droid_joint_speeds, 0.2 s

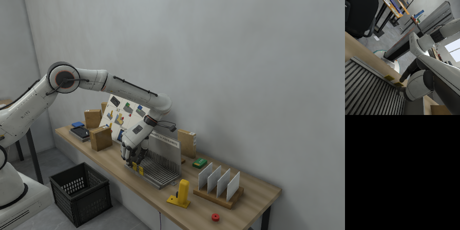R joints 30 45 75 -41 125 120, 505 -247 52, 4 21 -98, -95 32 3, 6, tips 21 47 177, 22 86 178, 9 62 103, -14 58 92, -30 56 84. Torso joints 524. Base. Camera -225 -934 643, 79 51 -35, 54 -84 -3

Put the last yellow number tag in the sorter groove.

[0.00, 0.00, 0.00, 0.00, 0.00, 0.00, 0.96, 0.000, 0.000, 0.000, 0.000, 0.000, 0.000, 0.001, -0.003, 0.008, 0.000, 0.000, 0.000, 0.000, 0.000, 0.000, 0.000, 0.000, 0.000, 0.00]
